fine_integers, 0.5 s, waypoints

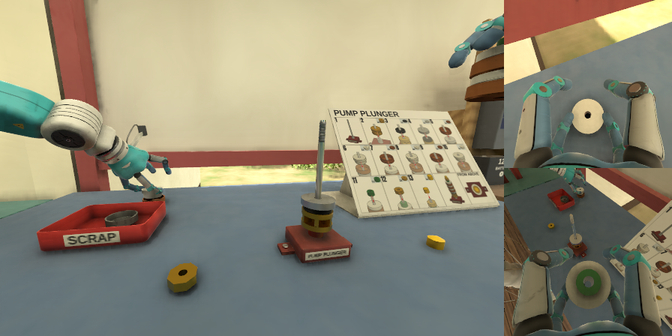R 435 -239 266, 27 72 -64, 52 -67 -53, 67, tips 0 -37 123, 37 0 123, 0 43 123, -43 0 123. L 607 350 66, 76 -11 -64, 34 -77 54, 65, tips 0 38 123, 38 0 123, 0 -40 123, -40 0 123. Base. Head 8 10. Camera 171 13 180, 98 14 -17, 14 -99 0
43459,-23881,26611,-22828,-5162,-6052,6660,0,-3698,12310,3672,0,12323,0,4301,12348,-4254,0,12348,60722,34952,6619,24224,7919,10678,6504,0,3837,12268,3820,0,12266,0,-4006,12304,-3999,0,12322,0,0,0,1401,1673

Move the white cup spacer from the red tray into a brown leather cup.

43432,-23901,26656,-22829,-5165,-6052,5197,0,-3685,12310,3662,0,12329,0,206,10749,-214,0,10802,60774,34930,5033,24304,7918,10721,8298,0,5637,12368,5620,0,12366,0,-4703,12409,-4696,0,12422,0,0,0,1399,1673
